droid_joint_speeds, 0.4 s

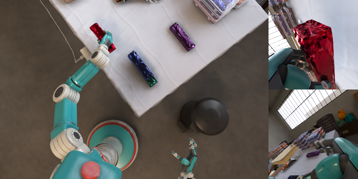R joints 23 63 -15 125 -74 19 -125, 354 -97 246, 4 100 0, 100 -4 2, 63, tips 10 -8 81, 14 69 82, 3 70 83, -8 70 80, -19 69 68. L joints 22 49 0 84 5 -58 -17, 385 458 69, -3 79 -61, -100 1 5, 37, tips 11 -7 82, 14 -55 83, 2 -53 82, -8 -49 81, -18 -49 72. Torso joints 279. Camera 295 92 1003, 6 9 -99, 80 -60 -1

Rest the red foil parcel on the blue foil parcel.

[0.00, 0.00, 0.00, 0.00, 0.00, 0.00, 0.00, 0.00, 0.000, 0.000, 0.000, 0.000, 0.000, 0.000, 0.000, 0.000, 0.000, 0.000, 0.000, 0.000, 0.000, 0.000, 0.000, 0.47, -0.37, -0.41, 0.41, -0.38, -0.76, 0.10, 0.66, 0.000, 0.000, 0.000, 0.000, 0.000, 0.000, 0.000, 0.000, 0.000, 0.000, 0.000, 0.000, 0.000, 0.000, 0.000, 0.000]
